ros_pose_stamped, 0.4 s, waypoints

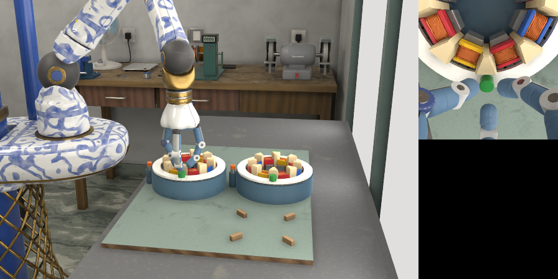R 391 -237 105, 1 0 -100, 75 -67 1, 22, tips 0 -19 147, 16 9 146, -16 10 146. Base. Camera 421 -1359 528, 3 95 -31, 100 -4 -1
pose: {position: {x: 0.3911, y: -0.2374, z: 0.1053}, orientation: {x: 0.912, y: 0.409, z: 0.004, w: 0.001}}
gripper: {position: 0.0217}
thumb: {thumb_x: 0.0000, thumb_y: -0.0190, thumb_z: 0.1467}
index: {index_x: 0.0164, index_y: 0.0095, index_z: 0.1464}
middle: {middle_x: -0.0159, middle_y: 0.0096, middle_z: 0.1463}
base: {forward: 0.0000, left: 0.0000, turn_left: 0.000}

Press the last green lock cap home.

pose: {position: {x: 0.3932, y: -0.2289, z: 0.1425}, orientation: {x: 0.912, y: 0.409, z: 0.004, w: 0.001}}
gripper: {position: 0.0559}
thumb: {thumb_x: 0.0000, thumb_y: -0.0366, thumb_z: 0.1468}
index: {index_x: 0.0320, index_y: 0.0185, index_z: 0.1464}
middle: {middle_x: -0.0320, middle_y: 0.0186, middle_z: 0.1463}
base: {forward: 0.0001, left: 0.0000, turn_left: 0.000}
